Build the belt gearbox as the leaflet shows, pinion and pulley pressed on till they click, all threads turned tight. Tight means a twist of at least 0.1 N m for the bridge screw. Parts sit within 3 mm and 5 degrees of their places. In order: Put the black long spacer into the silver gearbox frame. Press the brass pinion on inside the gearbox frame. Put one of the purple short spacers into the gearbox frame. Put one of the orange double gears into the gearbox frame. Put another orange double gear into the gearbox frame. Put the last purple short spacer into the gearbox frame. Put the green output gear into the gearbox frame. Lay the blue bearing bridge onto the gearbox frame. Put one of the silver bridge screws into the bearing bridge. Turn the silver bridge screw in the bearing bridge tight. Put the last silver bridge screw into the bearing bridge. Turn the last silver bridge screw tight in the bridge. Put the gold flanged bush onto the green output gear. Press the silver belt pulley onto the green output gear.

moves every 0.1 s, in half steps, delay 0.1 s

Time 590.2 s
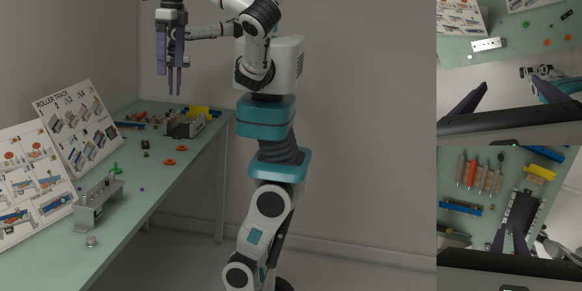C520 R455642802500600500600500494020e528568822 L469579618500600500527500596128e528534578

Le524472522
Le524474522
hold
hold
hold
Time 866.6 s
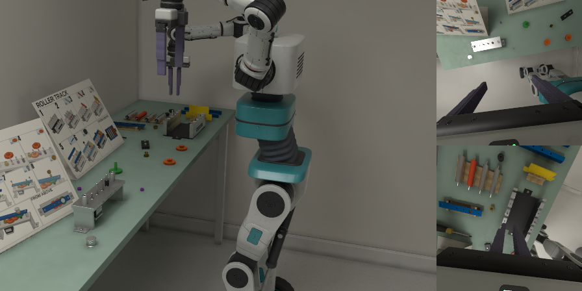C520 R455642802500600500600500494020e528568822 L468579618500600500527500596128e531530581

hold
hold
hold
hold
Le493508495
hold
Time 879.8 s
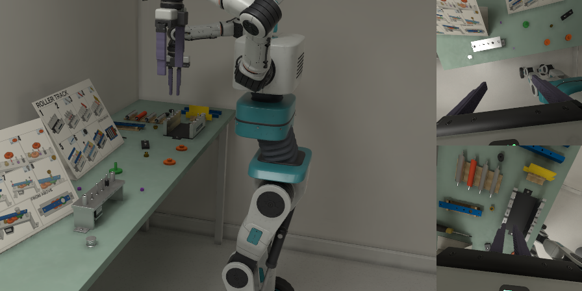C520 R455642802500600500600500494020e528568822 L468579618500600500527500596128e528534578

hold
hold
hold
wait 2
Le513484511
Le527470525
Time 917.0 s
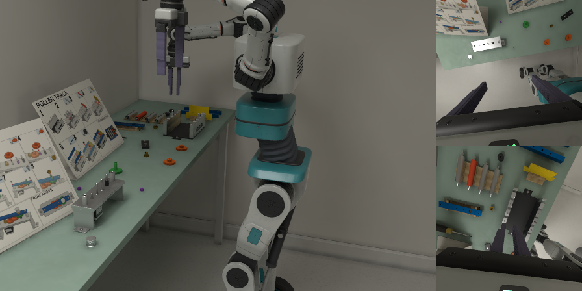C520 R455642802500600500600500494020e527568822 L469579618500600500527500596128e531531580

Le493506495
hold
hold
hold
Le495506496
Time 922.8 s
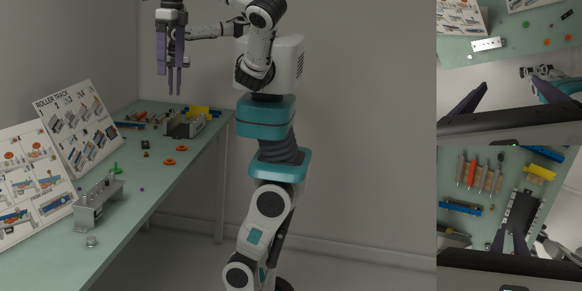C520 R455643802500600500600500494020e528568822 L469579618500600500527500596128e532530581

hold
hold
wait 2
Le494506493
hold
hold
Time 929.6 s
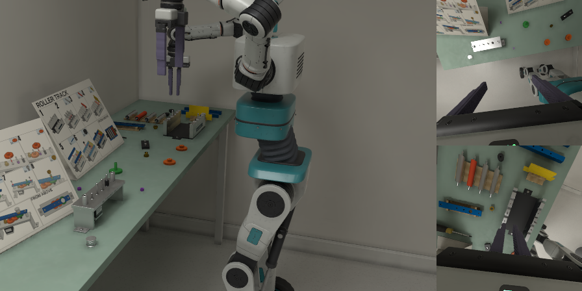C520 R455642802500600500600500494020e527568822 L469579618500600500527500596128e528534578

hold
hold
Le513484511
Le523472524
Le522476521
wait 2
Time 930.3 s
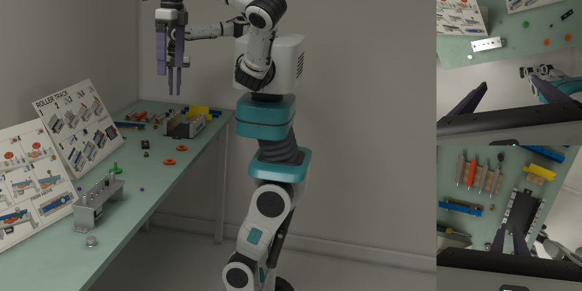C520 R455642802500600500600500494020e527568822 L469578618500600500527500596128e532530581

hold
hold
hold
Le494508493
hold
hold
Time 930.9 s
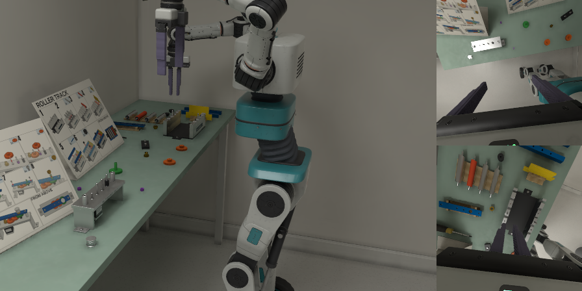C520 R455643802500600500600500494020e527568822 L469579618500600500527500596128e531530581

hold
hold
hold
Le492508493
hold
hold
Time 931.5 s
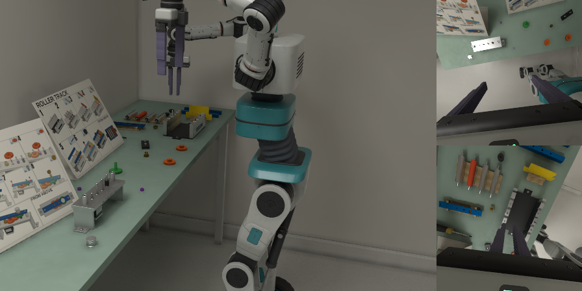C520 R455642802500600500600500494020e528568822 L469578618500600500527500596128e531531580

hold
hold
hold
Le492508493
hold
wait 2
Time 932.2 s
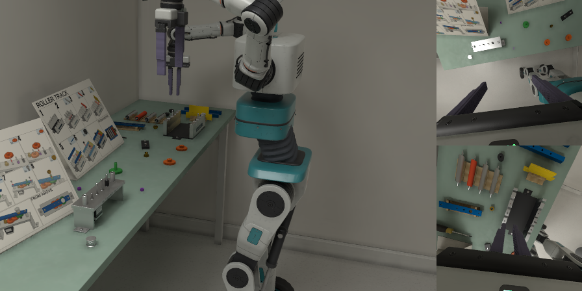C520 R455642802500600500600500494020e527568822 L468579618500600500527500596128e529532579

hold
hold
Le493508495
hold
hold
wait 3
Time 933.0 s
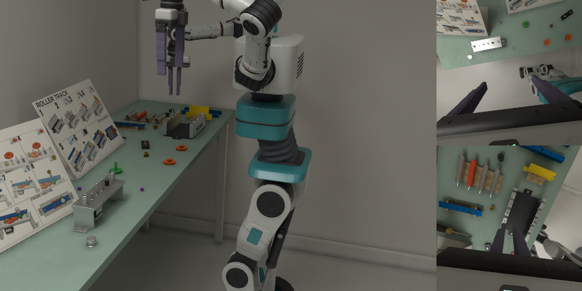C520 R455642802500600500600500494020e528568822 L469579618500600500527500596128e528533578

Le495506496
hold
hold
hold
hold
Le513484511
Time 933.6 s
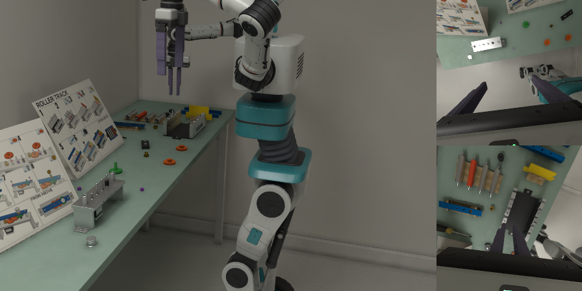C520 R455642802500600500600500494020e527568822 L468579618500600500527500596128e528534577

Le525470525
Le523472524
hold
hold
hold
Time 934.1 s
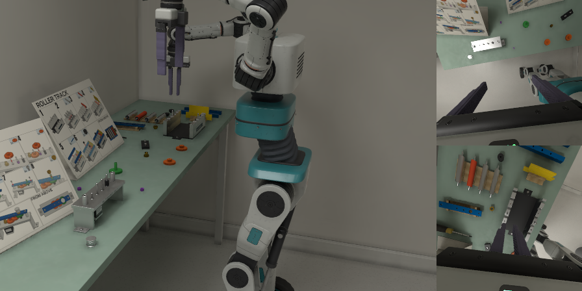C520 R455642802500600500600500494020e527568822 L469578618500600500527500596128e532529582

hold
hold
hold
Le496506494
hold
hold
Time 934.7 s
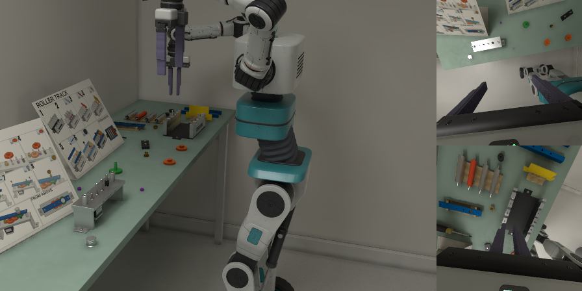C520 R455642802500600500600500494020e527568822 L468579618500600500527500596128e532530581

hold
Le494508493
hold
hold
hold
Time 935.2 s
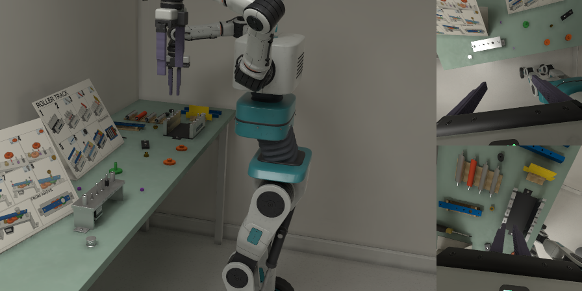C520 R455642802500600500600500494020e528568822 L469579617500600500527500596128e531531580

hold
Le494506493
hold
Le493508495
hold
hold
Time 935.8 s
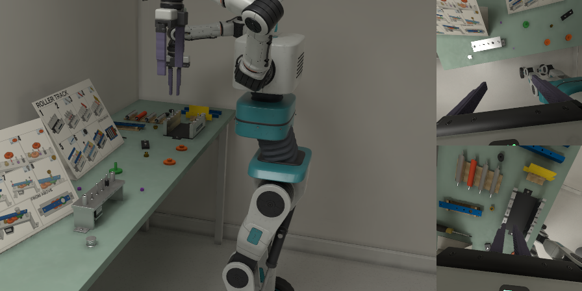C520 R455643802500600500600500494020e527568822 L468579617500600500527500596128e529532579

hold
hold
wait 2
Le494506493
hold
hold
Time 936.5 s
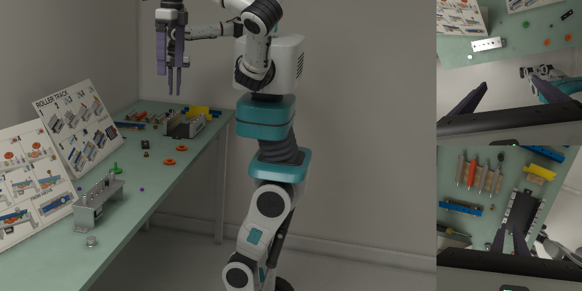C520 R455642802500600500600500494020e528568822 L469578618500600500527500596128e529533578

hold
hold
hold
Le493506495
hold
hold
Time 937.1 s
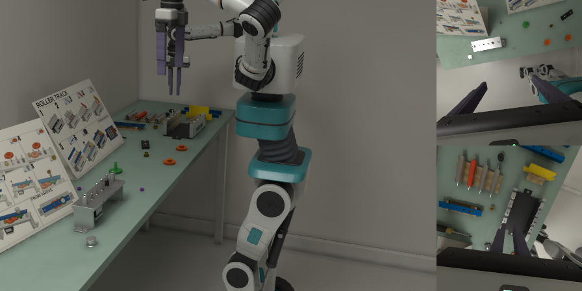C520 R455642802500600500600500494020e527568822 L468578618500600500527500596128e528534577

hold
hold
Le508492507
Le521478519
Le525472525
Le519478518
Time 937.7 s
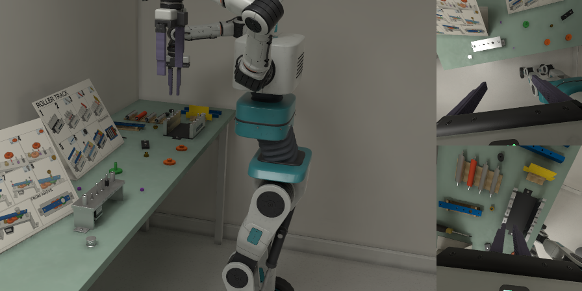C520 R455642802500600500600500494020e527568822 L469579617500600500527500596128e530532579

hold
hold
hold
hold
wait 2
Le494508493
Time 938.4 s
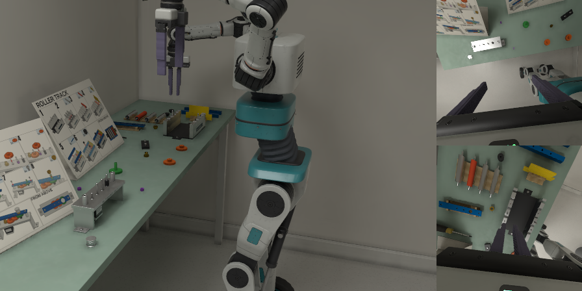C520 R455642802500600500600500494020e527568822 L469579618500600500527500596128e532529581

hold
hold
hold
hold
hold
Le492508493
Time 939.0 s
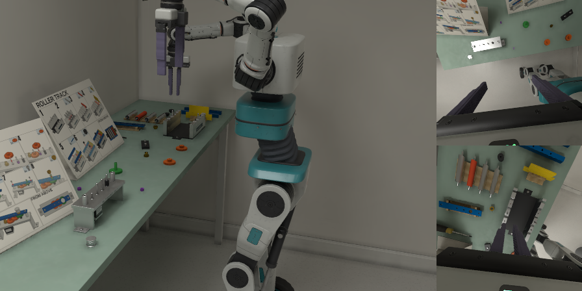C520 R455642802500600500600500494020e527568822 L468579618500600500527500596128e531530581

hold
hold
hold
hold
Le495506496
hold
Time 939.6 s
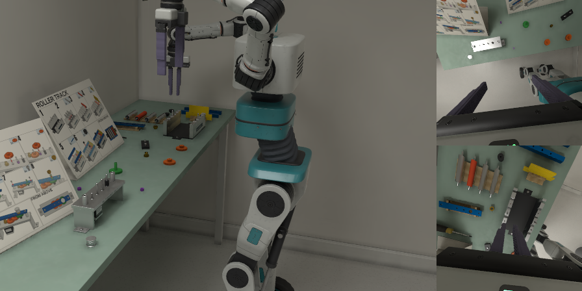C520 R455642802500600500600500494020e527568822 L469579618500600500527500596128e530531580

Le493506495
hold
hold
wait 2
Le495506496
hold
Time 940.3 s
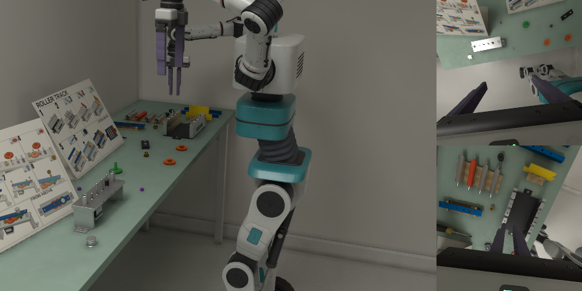C520 R455642802500600500600500494020e527568822 L468579618500600500527500596128e529533579

hold
hold
hold
hold
Le494508493
hold
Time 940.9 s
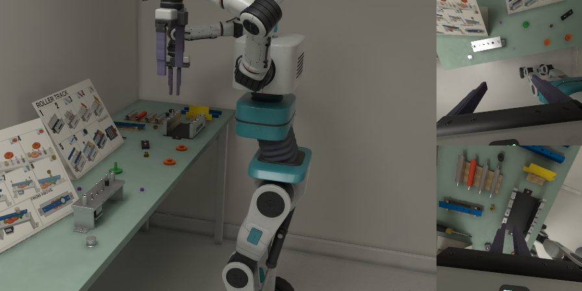C520 R455642802500600500600500494020e528568822 L469579618500600500527500596128e529533578

hold
hold
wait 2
Le511486511
Le523472524
Le525472525
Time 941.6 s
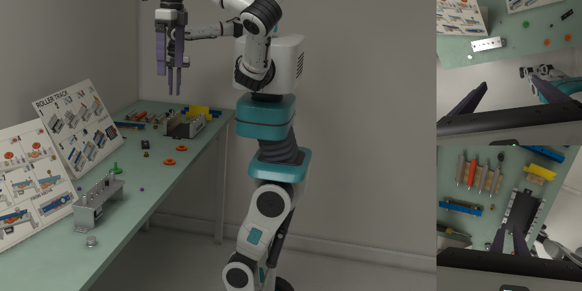C520 R455642802500600500600500494020e527568822 L468579617500600500527500596128e529533578

hold
hold
hold
hold
hold
Le494506493
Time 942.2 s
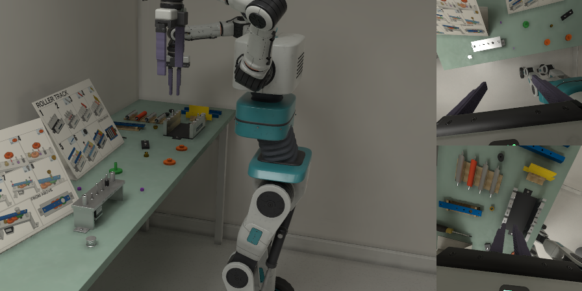C520 R455642802500600500600500494020e527568822 L468579617500600500527500596128e532530581

hold
hold
hold
hold
hold
Le493506495
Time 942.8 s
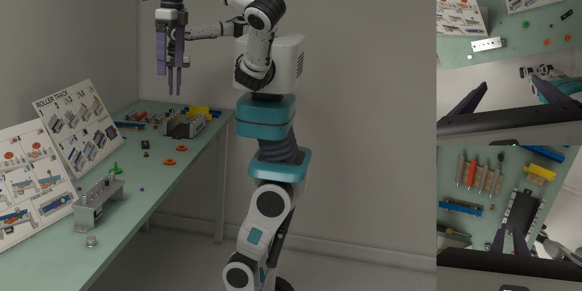C520 R455642802500600500600500494020e527568822 L468579618500600500527500596128e531530580

hold
hold
hold
Le494508493
hold
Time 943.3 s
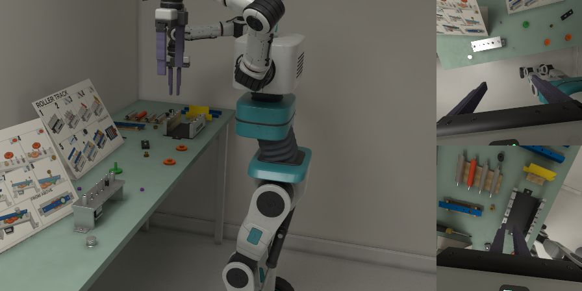C520 R455642802500600500600500494020e527568822 L469579618500600500527500596128e530531580

hold
hold
hold
Le493506495
hold
hold
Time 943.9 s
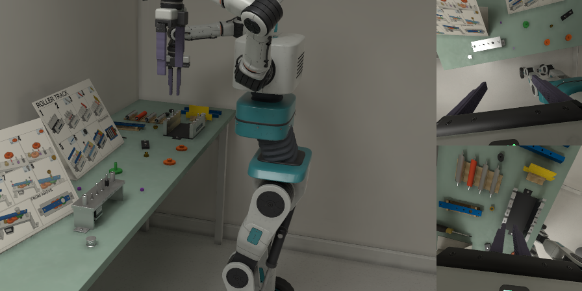C520 R455642802500600500600500494020e527568822 L468579618500600500527500596128e529533578

hold
Le495506496
hold
hold
Le495504496
hold
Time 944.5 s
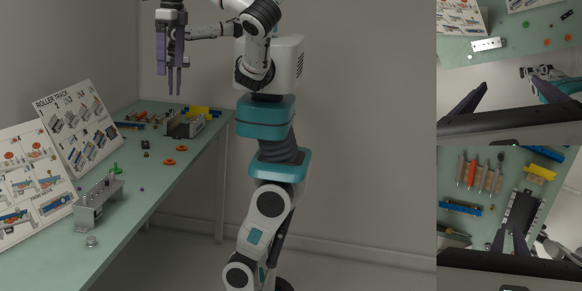C520 R455642802500600500600500494020e527568822 L468579617500600500527500596128e528534578

hold
hold
hold
hold
Le511488511
Le524472522
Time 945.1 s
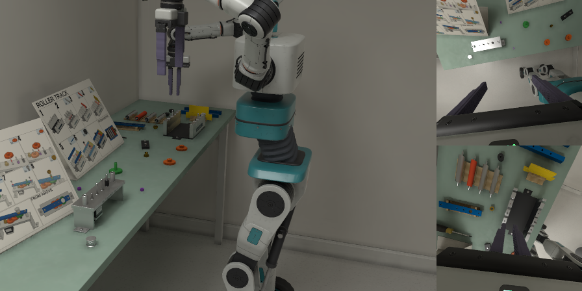C520 R455642802500600500600500494020e527568822 L468579618500600500527500596128e528534577

Le525472525
hold
hold
hold
hold
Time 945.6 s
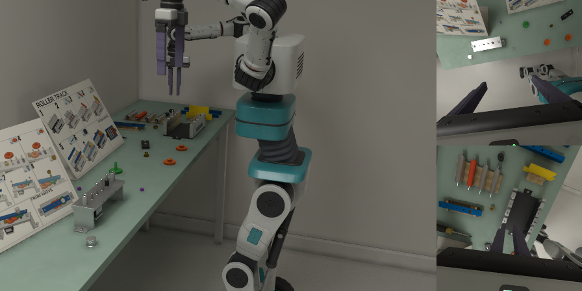C520 R455642802500600500600500494020e528568822 L468579617500600500527500596128e532530581

hold
Le496506494
hold
hold
hold
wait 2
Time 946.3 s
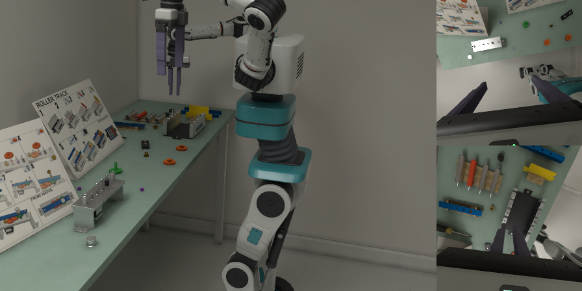C520 R455642802500600500600500494020e527568822 L469579618500600500527500596128e531530580

Le492508493
hold
hold
hold
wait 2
Le492508493
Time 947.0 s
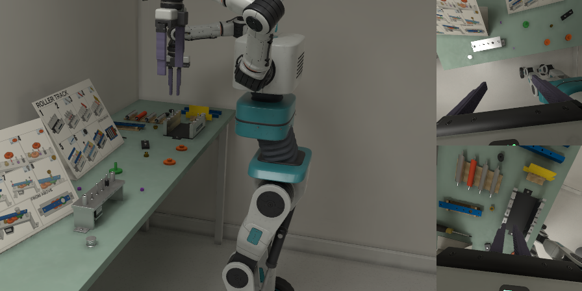C520 R455642802500600500600500494020e527568822 L469579618500600500527500596128e530531580

hold
hold
hold
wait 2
Le493508495
hold
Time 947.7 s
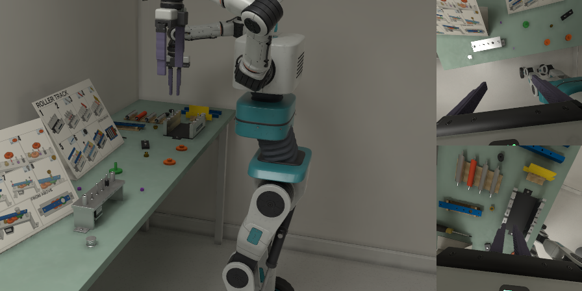C520 R455642802500600500600500494020e527568822 L469579618500600500527500596128e529532579

hold
hold
hold
hold
Le495506496
hold
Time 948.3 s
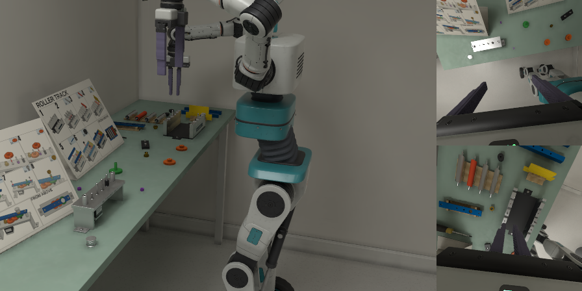C520 R455642802500600500600500494020e528568822 L469579618500600500527500596128e528533578

hold
hold
hold
Le514482514
Le527468525
Le524474522
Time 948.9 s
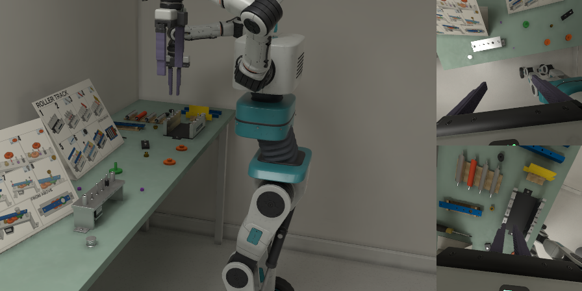C520 R455642802500600500600500494020e528568822 L468579617500600500527500596128e529533579

hold
hold
hold
hold
Le494506493
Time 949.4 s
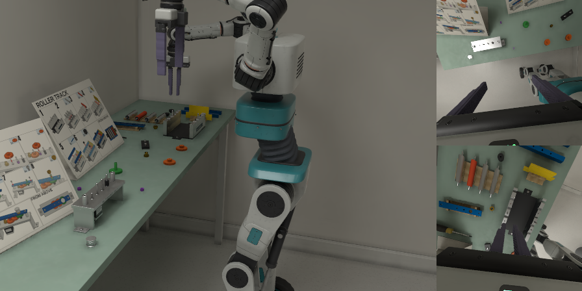C520 R455642802500600500600500494020e527568822 L468579617500600500527500596128e532529581

hold
hold
hold
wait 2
Le494508493
hold
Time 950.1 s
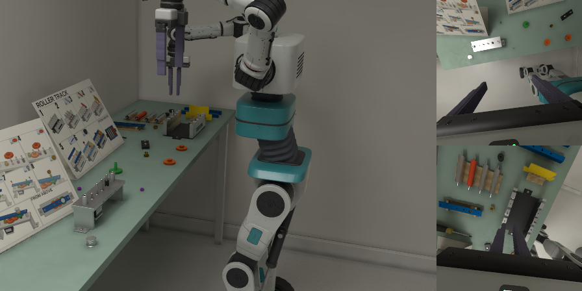C520 R455642802500600500600500494020e527568822 L469579618500600500527500596128e531530581

hold
hold
hold
Le494506493
hold
Le493508495
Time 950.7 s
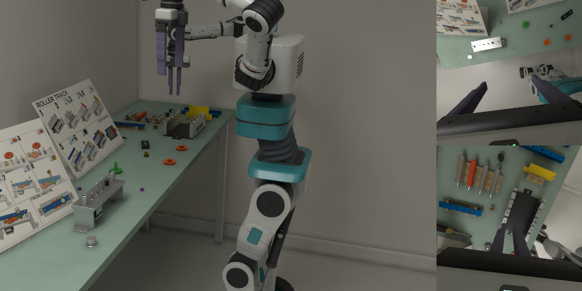C520 R455642802500600500600500494020e527568822 L468579618500600500527500596128e530532579

hold
hold
hold
hold
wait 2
Le494506493
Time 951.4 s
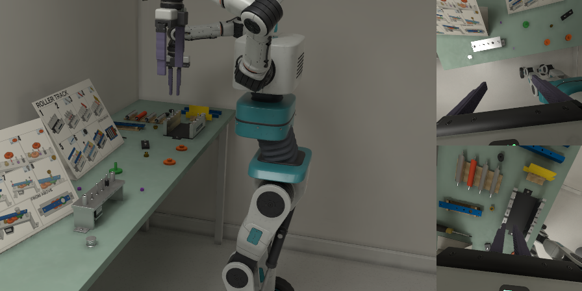C520 R455642802500600500600500494020e528568822 L468579618500600500527500596128e529533579

hold
hold
hold
hold
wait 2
Le493506495
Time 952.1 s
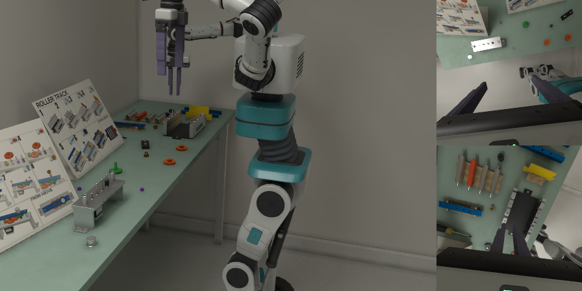C520 R455642802500600500600500494020e527568822 L469579618500600500527500596128e528533578

hold
hold
hold
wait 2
Le516482515
Le528468528
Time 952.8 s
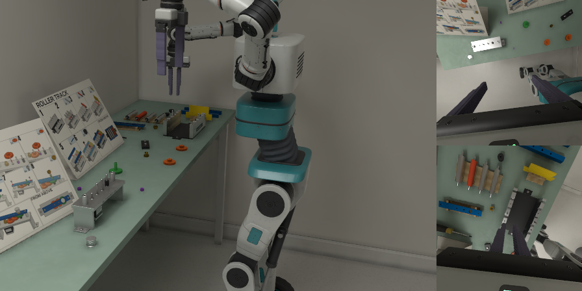C520 R455642802500600500600500494020e527568822 L468579618500600500527500596128e528534577

Le523474524
hold
hold
hold
hold
